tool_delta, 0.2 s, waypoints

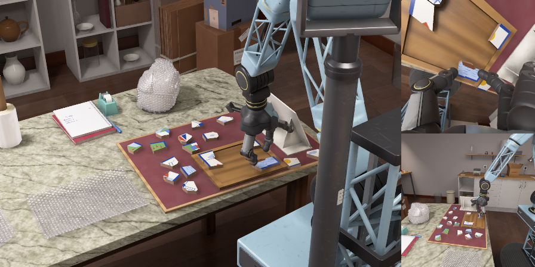R 154 1052 1573, 9 99 12, 60 -15 78, 44, tips 0 -35 176, 30 120 162, 0 32 178, -30 124 157. Base. Camera 1878, -1 53 85, 100 2 0

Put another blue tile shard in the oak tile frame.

R527496496501499506499t500500500i500505496m500500500r500502500 B500500500
